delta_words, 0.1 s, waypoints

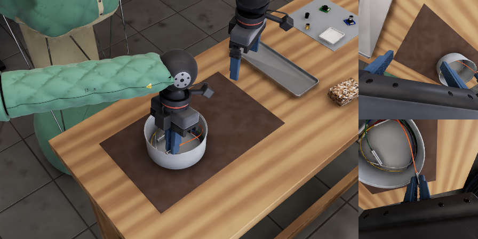R -33 826 623, -7 97 -22, 69 -11 -72, 7. L 149 744 830, 0 100 0, -50 0 -87, 110. Camera 922, -2 76 65, 100 2 0

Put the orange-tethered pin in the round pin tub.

R down 9 away 35 tipnear 1 cw 13 tipright 3 close 7 L right 0 tipaway 0
